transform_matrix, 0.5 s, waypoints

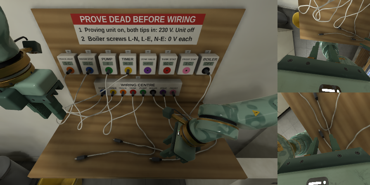R 345 -93 189, 16 38 -91, 93 -38 0, 37. L 345 214 367, 13 -3 -99, -9 -100 2, 30. Base. Head 0 39. Camera 149 0 593, 78 0 -63, 0 -100 0
right matrix: 0.343 0.926 0.160 0.345 0.843 -0.378 0.383 -0.093 0.415 0.004 -0.910 0.189; gripper: 0.037
left matrix: 0.987 -0.093 0.129 0.345 -0.090 -0.995 -0.035 0.214 0.131 0.023 -0.991 0.367; gripper: 0.030
base: 0.000 0.000 0.000
head: -0.001 0.681

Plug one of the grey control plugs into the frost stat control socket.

right matrix: 0.298 0.944 0.141 0.336 0.858 -0.330 0.393 -0.083 0.418 0.004 -0.909 0.136
left matrix: 0.987 -0.093 0.129 0.345 -0.090 -0.995 -0.035 0.214 0.132 0.023 -0.991 0.367
head: 0.001 0.680
